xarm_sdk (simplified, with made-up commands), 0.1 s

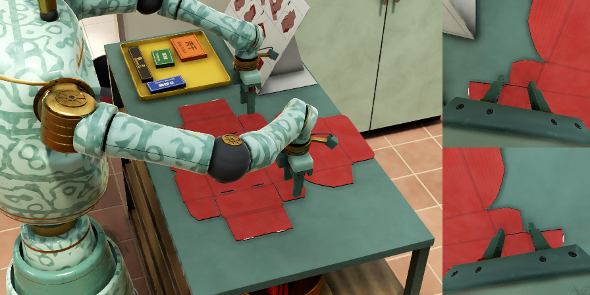R 577 -180 45, 1 7 -100, 0 -100 -7, 50. L 579 172 45, 0 -8 -100, -1 -100 8, 50. Base. Camera 41 -1409 1228, 22 75 -63, 96 -29 -2
right.set_servo_cartesian([577.4, -179.5, 45.4, -176.0, -0.5, 0.1])
right.set_gripper_position(386)
left.set_servo_cartesian([579.5, 171.8, 44.9, 175.3, 0.2, -0.6])
left.set_gripper_position(386)
base.move(0.0, 0.0, 0.0)

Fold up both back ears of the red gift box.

right.set_servo_cartesian([577.4, -177.4, 33.8, -176.0, -0.5, 0.6])
left.set_servo_cartesian([579.1, 169.7, 33.3, 175.3, 0.2, -0.6])
base.move(0.2, 0.1, 0.0)
